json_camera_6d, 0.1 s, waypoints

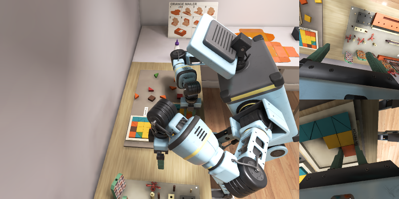R 233 91 1298, 4 72 69, 99 4 -11, 35. L 46 190 809, 4 71 70, -11 70 -70, 110. Base. Camera 1831, -4 -71 -70
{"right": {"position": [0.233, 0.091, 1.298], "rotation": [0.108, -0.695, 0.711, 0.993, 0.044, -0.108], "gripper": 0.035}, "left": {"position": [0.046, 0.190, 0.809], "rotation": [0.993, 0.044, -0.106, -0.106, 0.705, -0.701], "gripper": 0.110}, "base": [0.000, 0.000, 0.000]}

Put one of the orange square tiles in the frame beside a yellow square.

{"right": {"position": [0.232, 0.091, 1.299], "rotation": [0.125, -0.695, 0.708, 0.991, 0.054, -0.122], "gripper": 0.045}, "left": {"position": [0.046, 0.190, 0.809], "rotation": [0.993, 0.044, -0.107, -0.106, 0.705, -0.702], "gripper": 0.110}, "base": [0.000, 0.000, 0.000]}
